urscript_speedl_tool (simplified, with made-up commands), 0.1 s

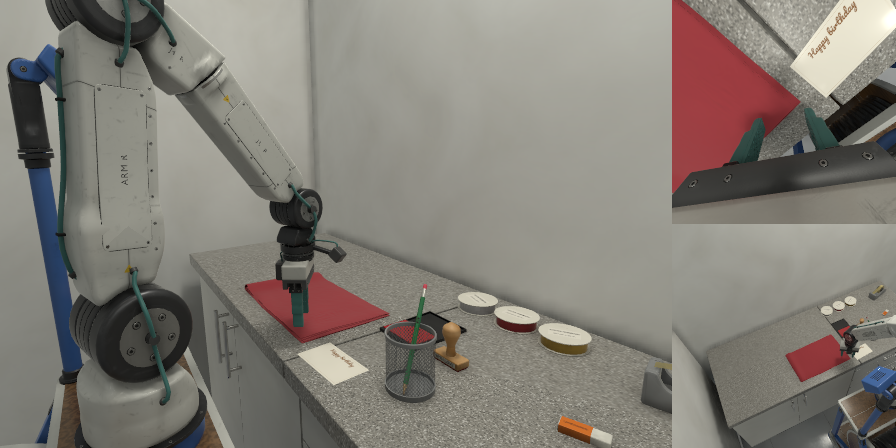R -82 349 789, 0 100 0, -8 0 -100, 56. Camera 402, -1 20 98, 100 3 0

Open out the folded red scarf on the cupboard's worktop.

speedl(in_tool([-0.009, 0.001, 0.032, 0.09, 0.04, -0.59]), a=5)
rq_move(125)
